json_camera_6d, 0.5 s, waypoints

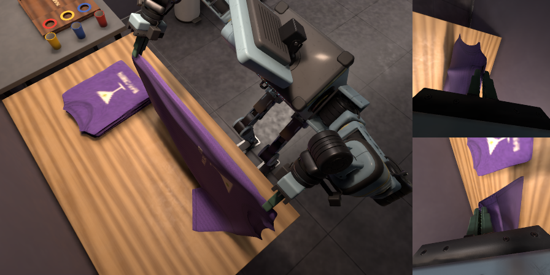R -226 -277 902, -47 67 57, 62 -21 75, 3. L 160 170 694, -47 67 57, -63 20 -75, 7. Base. Camera 1114, 1 -43 -90
{"right": {"position": [-0.226, -0.277, 0.902], "rotation": [-0.626, -0.710, 0.323, 0.624, -0.206, 0.754], "gripper": 0.003}, "left": {"position": [0.160, 0.170, 0.694], "rotation": [0.615, 0.715, -0.333, -0.634, 0.197, -0.748], "gripper": 0.007}, "base": [0.000, 0.000, 0.000]}

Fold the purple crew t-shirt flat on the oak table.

{"right": {"position": [-0.215, -0.308, 0.858], "rotation": [-0.626, -0.710, 0.324, 0.550, -0.106, 0.829], "gripper": 0.001}, "left": {"position": [0.172, 0.139, 0.651], "rotation": [0.618, 0.710, -0.337, -0.561, 0.098, -0.822], "gripper": 0.007}, "base": [0.000, 0.000, 0.000]}
